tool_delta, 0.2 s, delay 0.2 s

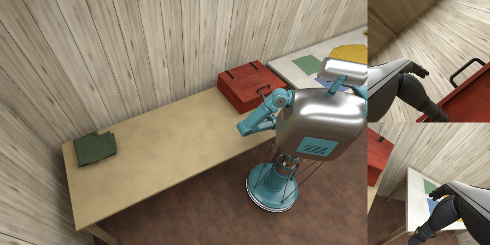R 1036 1168 1220, 1 99 17, 10 -17 98, 96, tips 15 -12 123, 21 105 124, 4 106 126. L 557 1297 1219, -30 38 88, 12 93 -36, 96, tips 15 12 123, 21 -103 125, 4 -107 126. Base. Camera 2299, -3 78 62, 100 4 0

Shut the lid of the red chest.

R500500500t500500500i500500500m500500500 L528474478481509506500t500500500i500497499m500500500 B500500500
